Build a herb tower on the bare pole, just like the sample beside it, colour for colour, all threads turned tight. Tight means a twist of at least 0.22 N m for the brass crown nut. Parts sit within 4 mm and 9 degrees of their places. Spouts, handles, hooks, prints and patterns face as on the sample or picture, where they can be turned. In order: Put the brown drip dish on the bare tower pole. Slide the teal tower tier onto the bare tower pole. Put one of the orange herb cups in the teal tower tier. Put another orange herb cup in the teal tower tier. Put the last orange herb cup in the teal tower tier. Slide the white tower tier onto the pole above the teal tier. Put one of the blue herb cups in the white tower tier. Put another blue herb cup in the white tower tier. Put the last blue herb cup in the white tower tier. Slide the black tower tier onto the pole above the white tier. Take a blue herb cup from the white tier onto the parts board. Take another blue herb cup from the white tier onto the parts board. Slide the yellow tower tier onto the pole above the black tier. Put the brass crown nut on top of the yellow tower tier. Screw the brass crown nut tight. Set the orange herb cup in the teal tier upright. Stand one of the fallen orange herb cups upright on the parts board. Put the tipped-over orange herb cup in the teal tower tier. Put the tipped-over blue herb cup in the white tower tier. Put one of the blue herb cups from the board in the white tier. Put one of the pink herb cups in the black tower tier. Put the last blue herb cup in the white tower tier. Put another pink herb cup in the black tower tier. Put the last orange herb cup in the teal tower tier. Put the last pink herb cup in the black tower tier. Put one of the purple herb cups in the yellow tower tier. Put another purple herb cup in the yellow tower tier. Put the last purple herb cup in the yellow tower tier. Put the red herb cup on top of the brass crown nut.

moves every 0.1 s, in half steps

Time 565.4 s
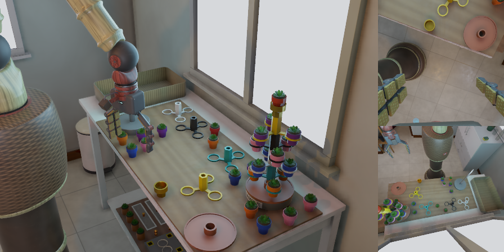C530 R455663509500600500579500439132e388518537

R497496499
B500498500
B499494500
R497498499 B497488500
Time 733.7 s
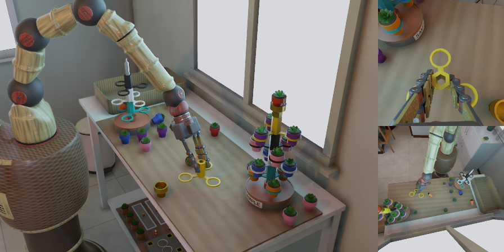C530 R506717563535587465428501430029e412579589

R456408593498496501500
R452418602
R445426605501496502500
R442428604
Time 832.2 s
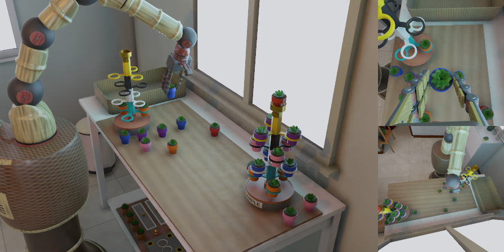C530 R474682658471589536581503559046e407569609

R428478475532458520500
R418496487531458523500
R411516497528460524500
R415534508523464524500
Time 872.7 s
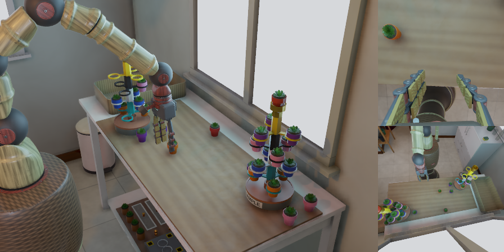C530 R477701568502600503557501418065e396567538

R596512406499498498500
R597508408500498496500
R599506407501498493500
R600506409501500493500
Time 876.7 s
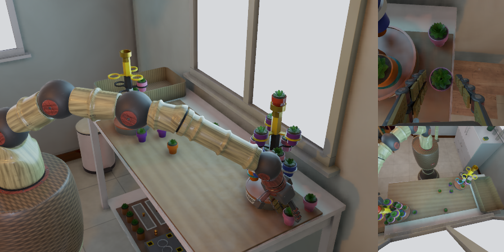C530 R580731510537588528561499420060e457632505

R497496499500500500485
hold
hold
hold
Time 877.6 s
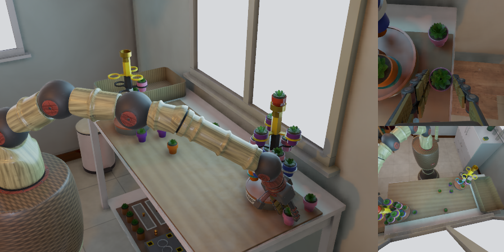C530 R580731510537588528561500420047e457632505

R493466490499506498500
R489438481501512497500
R482412473503518496500
R476386469503522496500
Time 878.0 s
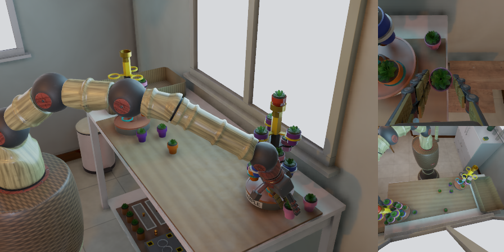C530 R578718506542587525552500415047e453622505

R469374473501524497500
R462368481500526496500
R455370491500528496500
R448372503503526496500
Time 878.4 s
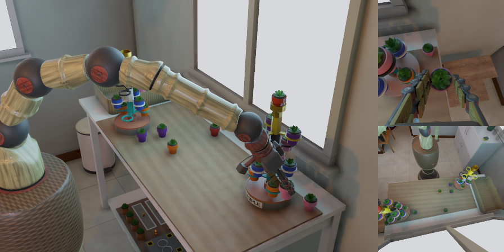C530 R570693502549585517535499407047e441599506

R443374515503526496500
R438380528501526497500
R433386540501524497500
R427394551501524497500
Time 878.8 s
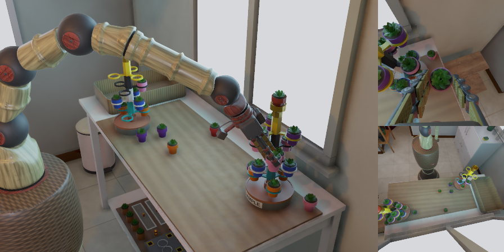C530 R559672507554584510520499402047e424579513

R421404561499522498500
R417414572499520498500
R415424577499518498500
R414434583501518497500
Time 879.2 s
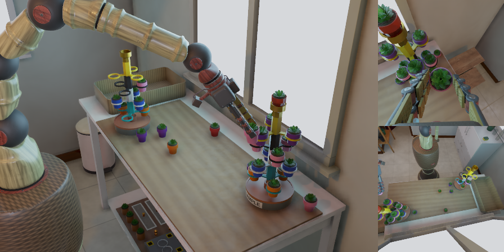C530 R541654522557582501504498400047e404565521

R411440586502516499500
R408446590500514500500
R409450592500514500500
R408454594499514498500
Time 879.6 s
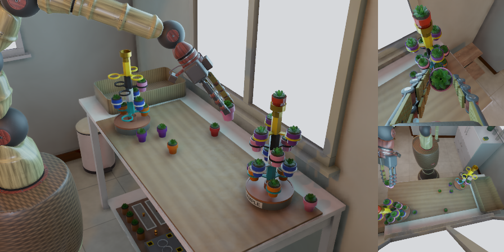C530 R525645538558581496495499400047e386557527

R409456596499514498500
R407460597500512500500
R407464597500512500500
R407466597500512500500
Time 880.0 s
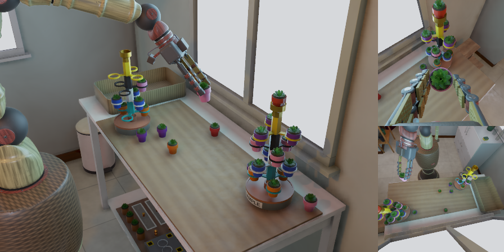C530 R504636559559580489484498401047e371554529

R409466600500512500500
R409470600500510500500
R409472600500510500500
R408474599500510500500
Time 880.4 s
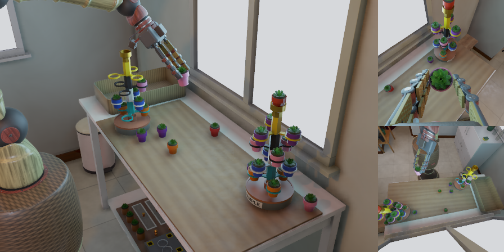C530 R486631579559579484476498403047e363553530

R409474600500510500500
R409476600500510500500
R409476600499510498500
R409478600499510498500
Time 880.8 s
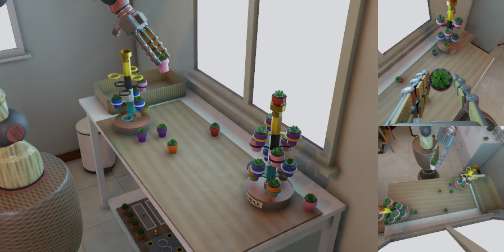C530 R467626599559578479469498405047e362553533

R409480600500510500500
R410482602502510499500
R410482602502510499500
R410486602500508500500
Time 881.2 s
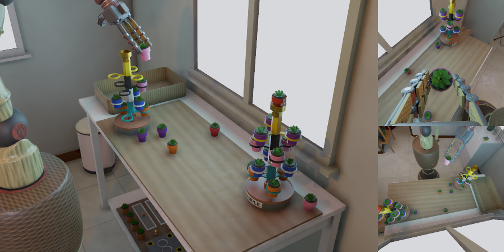C530 R449623619558577475462499407047e363554542

R410488602498508501500
R410490602500510500500
R412492601500510500500
R413496603499510498500
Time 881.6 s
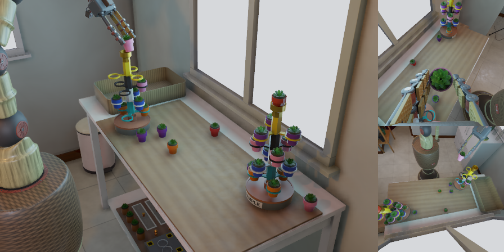C530 R431621640557577471457498410047e364557557

R413502603499510498500e495546607
R413508605499508498500
R417514603500508500500
R420522604500508500500
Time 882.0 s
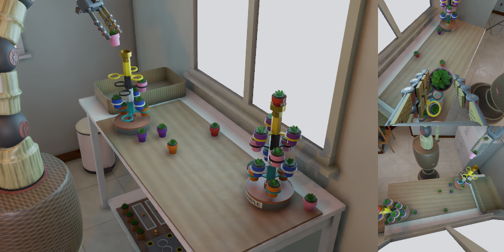C530 R414623661556576467451498413047e362566577

R425536601500508500500
R438558595499506498500
R451576586499506498500
R471598568
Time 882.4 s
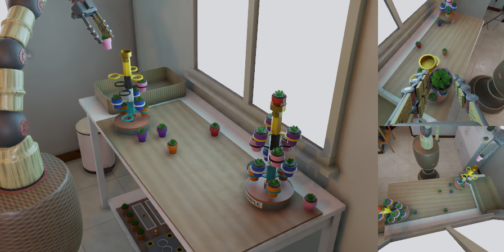C530 R402633679555575464447498415047e359580598

R488612553
R499622543
R502624541
R502618535
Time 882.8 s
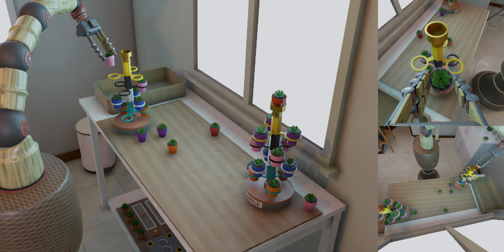C530 R401660690555575463446497416047e359593610

R502602526
R501572515
R503544505
R502518499
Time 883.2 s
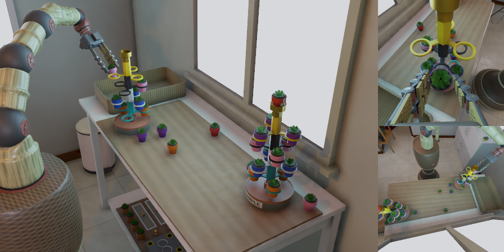C530 R402674694555575463446498416047e359601615

hold
hold
hold
hold
R502498495
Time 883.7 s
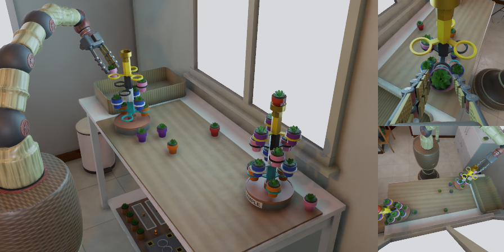C530 R402674694555575463447498416047e359602615

hold
hold
hold
R514502487
R527508478
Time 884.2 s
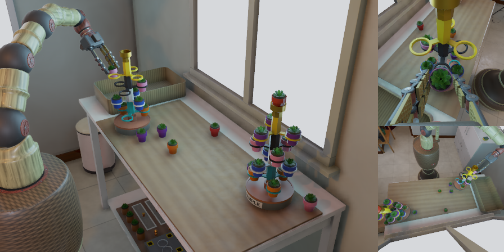C530 R402675693555575463447498415047e359601615

R533508472502500499500
R530504474
R520502481
R510506488
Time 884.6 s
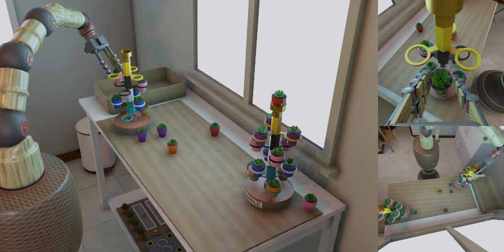C530 R409677689555575464447499415047e362598612

R505512493
R507516492501500502500
R509516491503500505500
R508514489507500510500
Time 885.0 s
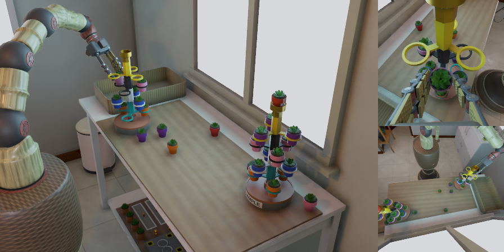C530 R410681688554576464447498415047e363599611

R508512489512500514500
R506510490514500520500
R507506492515500522500
R508504494514500520513
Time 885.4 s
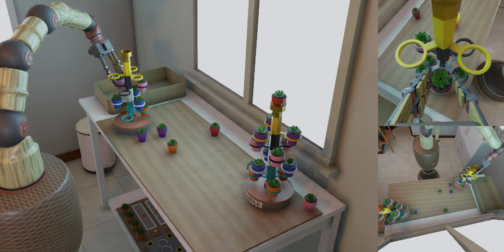C530 R411684687544585471447499415047e367594607

R505502496510500511500
R500498496504500505500
hold
hold
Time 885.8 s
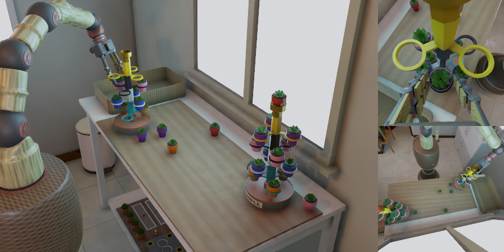C530 R412684687539588475447500415051e368592604

hold
hold
hold
hold
R496488500
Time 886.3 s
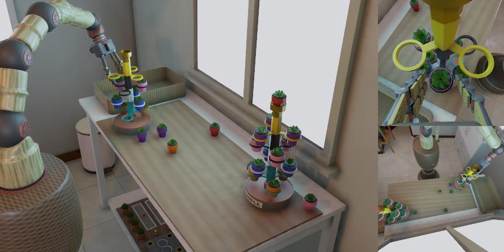C530 R412684686540588475447500415060e368592604

R487474506500498500500
R476448510501494502500
R465430506501490502500
R462416490504482503500
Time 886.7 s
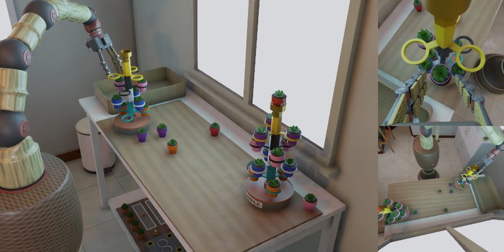C530 R407676689540589477450500413060e366589603

R464420468503472505506
R477430440504460507500
R489444419503454510500
R500462404502450513500
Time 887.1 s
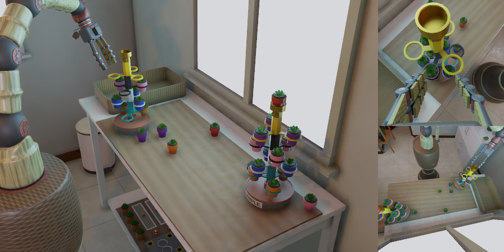C530 R402663678541591489474500403060e362573584

R508474403502448513500
R519488402499448512500e500444391
R527496404498448510500
R544508412497448508500
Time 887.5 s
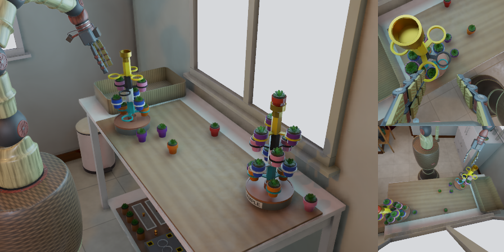C530 R405659659535594504511500401066e361560559

R558524418498448505500
R573536431499452503500
R583548442500454500500
R589554450500454496500
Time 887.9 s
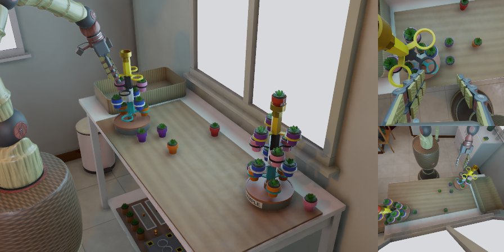C530 R419667645529594516545501411066e363558547

R589556454502454495500
R586556458504452494500
R585554460505452493500
R579552461505454493500
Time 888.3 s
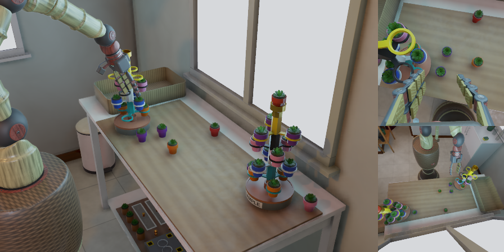C530 R437679637525593527572501431066e369560545

R576548465505456493500
R571548467506458495500
R567548469506460495500
R567548469508460494500
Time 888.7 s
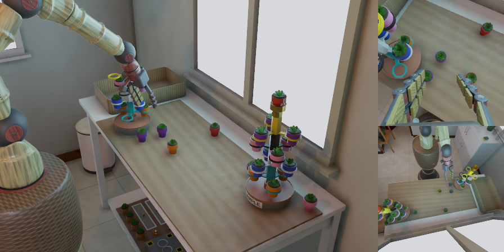C530 R452690631518591537589501455066e379564547

R570556466509456496500
R575566461509454496500
R575576458509456496500
R569578459510460497500
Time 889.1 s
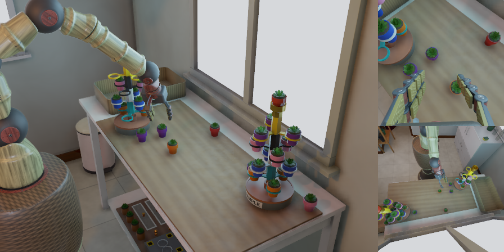C530 R467703624507588547599501484066e394577548

R557578461508466498500
R543568465505474497500
R525548474503486496500
R510528484503494496500
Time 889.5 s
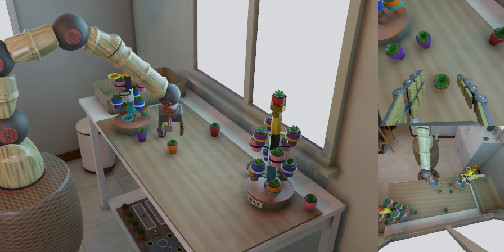C530 R477718617498586551600501503066e408589548

R501510493501498497500
hold
hold
hold
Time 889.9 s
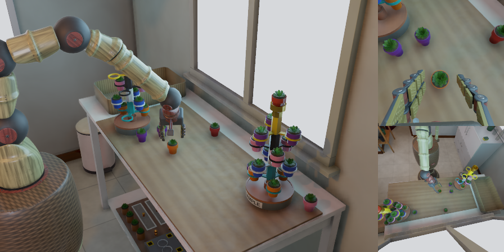C530 R478720616498586552600500504066e409590548

hold
hold
R496496500
R494496501
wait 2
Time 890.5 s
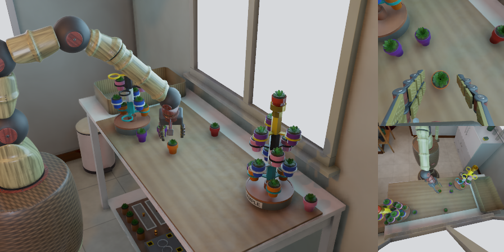C530 R477719617498586551600500504066e408590548

hold
R496508502
R495520503
R493540504
R495548504500500500494
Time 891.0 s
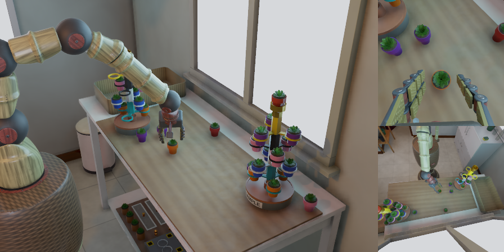C530 R477723617498586551600500504066e410593549

R495544504
R497528504
R498512501
hold
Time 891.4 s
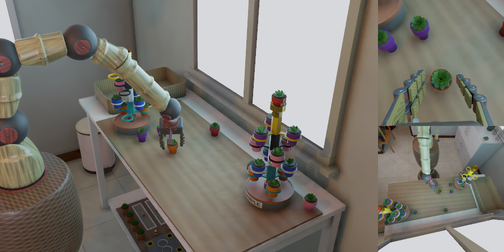C530 R477731618498586551600500504061e412597550

hold
R497496499500500500485
hold
hold
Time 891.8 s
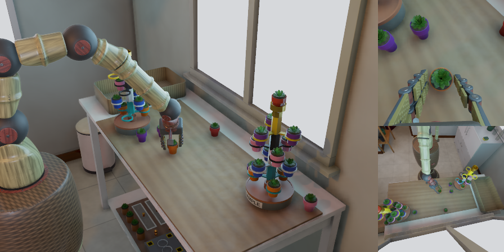C530 R477732618498586551600500504050e413597550

hold
hold
hold
R496484502500500500497
R493470504
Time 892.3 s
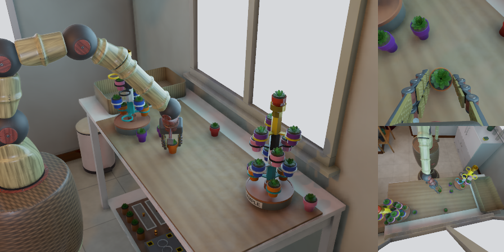C530 R477730618498586551600501504047e412597550

R484448512502500499500
R467434523504500498500
R447420537504500500500
R427420547506502499500
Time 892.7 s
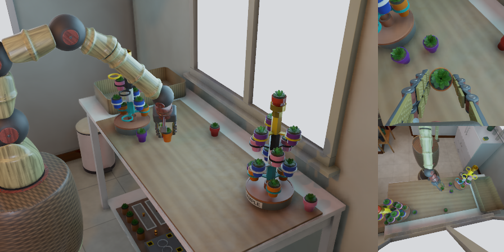C530 R469717624498585553600500503046e404589549

R412428552511502499500
R401438553513502500500
R393454550516504501500
R390468548520504499500
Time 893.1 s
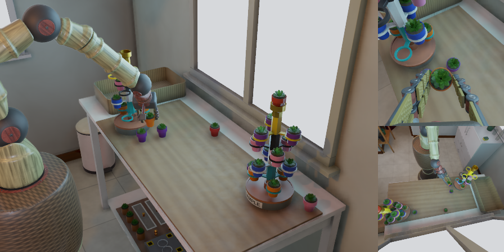C530 R449706634501579561600499500046e388581547

R385484543518504500500
R387492542513502500500
R400500540510502502500
R417504536507500501500
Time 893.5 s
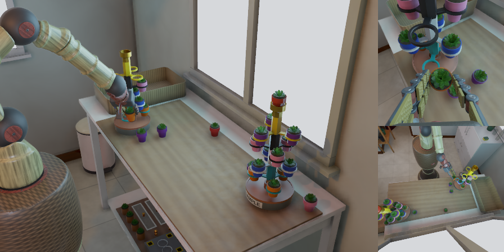C530 R427705643503574568600499497046e374582542

R444504527
R467502519
R486498507
hold
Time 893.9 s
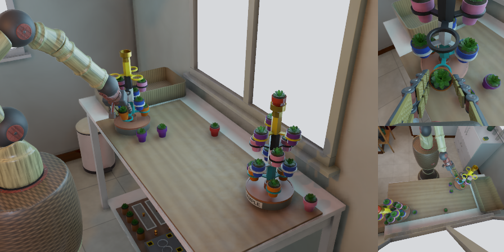C530 R421706647502573568600498498046e370583542

R501496497503500501500
hold
hold
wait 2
R503496496
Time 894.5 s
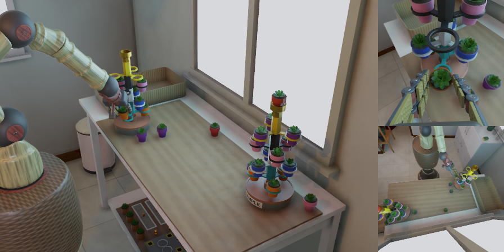C530 R421706647502572569600499498046e370584542

hold
R503496496
hold
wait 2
R501504511498500501500
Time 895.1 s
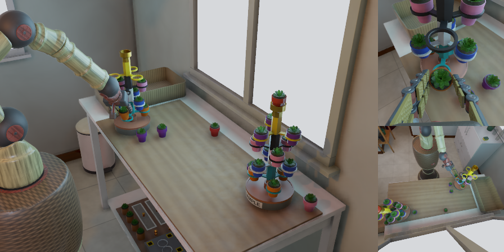C530 R422706647502572569600499498046e370584542

R503512525
R503514534
R502508530
R501502520
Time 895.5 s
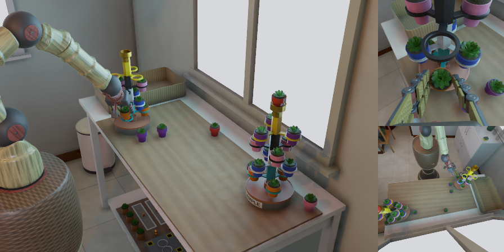C530 R422709653502573568600499498046e373586547

R501504511
R500510504
R502516504
R502518504496500502500
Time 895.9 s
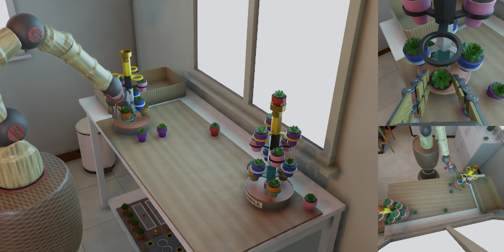C530 R422712655502573568600499498046e375588549

R501516506492500502500
R501510506489500501500
R502506504487500502500
R501502502487500502500
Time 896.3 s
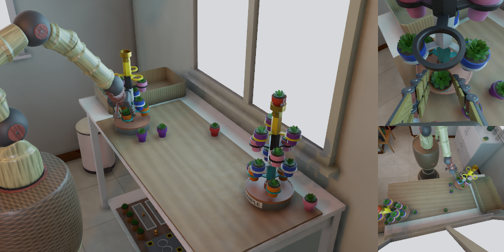C530 R422715657501578563600500498046e378586554

R501502502487500502500
R501504502487500502500
R500502500489500501500
R500502500489500501500
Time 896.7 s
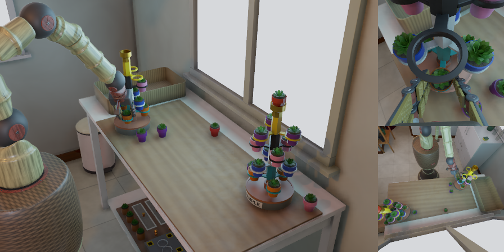C530 R423716658500583556600501498046e381582560

R500502500491500500513
hold
hold
R500496496500500500500
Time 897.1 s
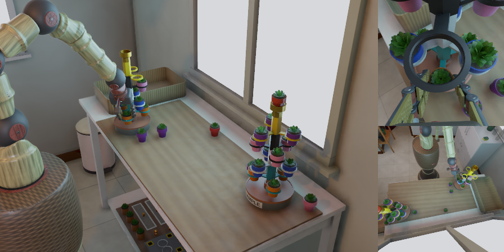C530 R423717658500585552600501498047e382581563

hold
hold
hold
hold
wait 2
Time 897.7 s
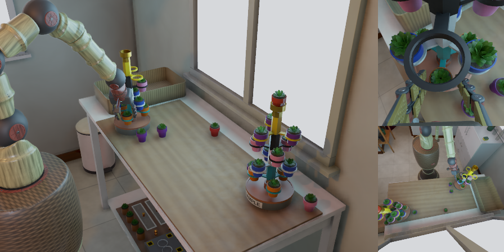C530 R423717658500585552600501498060e382580564

R498486487
R499474476
R503454452498500501500
R509440429496502500500
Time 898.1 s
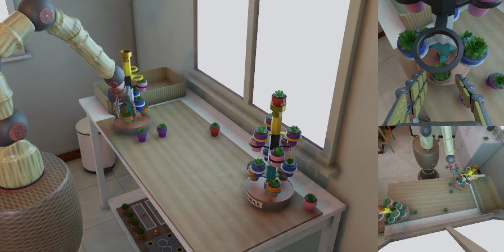C530 R423711652500586551600501498060e381577559

R529430410494504501500
R546432399489504501505
R564438395485506501500
R573444395483508502500
